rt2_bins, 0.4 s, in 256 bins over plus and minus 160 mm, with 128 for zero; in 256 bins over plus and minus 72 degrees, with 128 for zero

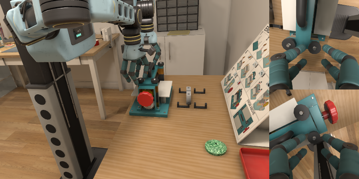R 349 -81 943, 0 0 -100, -40 -92 0, 34, tips 19 -25 131, 19 25 131, -19 24 131, -19 -25 131. L 364 99 943, 0 0 -100, -99 -13 0, 34, tips 19 25 131, 19 -25 131, -19 -25 131, -19 25 131. Base. Camera 546 -757 1257, -26 85 -46, 96 24 -10

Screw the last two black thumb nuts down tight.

0 132 116 128 128 128 218 176 128 128 128 128 128 128 128 128 128 128 128 128 120 119 128 128 128 218 178 128 128 128 128 128 128 128 128 128 128 128 128 128 128 128
